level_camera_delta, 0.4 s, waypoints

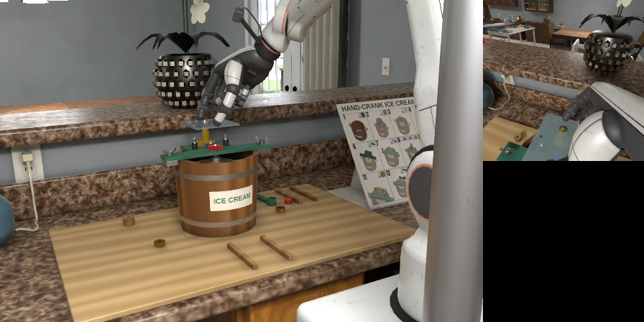R -78 159 1121, -45 86 -22, -44 1 90, 56, tips 22 15 177, 22 119 178, 9 64 88, -14 61 80, -31 59 72. Base. Camera 430, -1 24 97, 100 3 0

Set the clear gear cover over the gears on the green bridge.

R500510500501500500484t501528496i502472497m500500500r500500500l501500500 B500500500
